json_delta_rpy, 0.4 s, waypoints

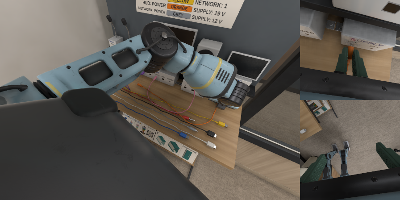R 432 -276 307, 0 0 -100, 0 -100 0, 110. L 688 75 40, 56 14 -82, 24 -97 0, 11. Base. Head 44 50. Camera 174 54 512, 46 45 -77, 70 -71 0

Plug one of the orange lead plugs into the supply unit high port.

{"right": {"position": {"x": 0.6, "y": 0.0, "z": -0.2}}, "left": {"position": {"x": 9.3, "y": 2.4, "z": -0.2}, "rotation": {"roll": 0.1, "pitch": -1.0, "yaw": 0.0}, "grip": 0.00}, "base": {"forward": 0.2, "left": 0.0, "turn_left": 0.0}, "head": {"pan": -0.1, "tilt": 0.0}}
